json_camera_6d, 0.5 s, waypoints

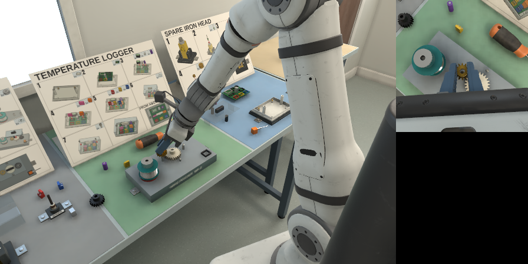R -108 44 871, -55 63 55, 10 -60 79, 17. Camera 644, -1 -80 -60
{"arm": {"position": [-0.108, 0.044, 0.871], "rotation": [-0.828, -0.492, -0.269, 0.102, -0.604, 0.791], "gripper": 0.017}}

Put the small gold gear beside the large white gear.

{"arm": {"position": [-0.107, 0.055, 0.878], "rotation": [-0.827, -0.494, -0.268, 0.111, -0.610, 0.784], "gripper": 0.000}}
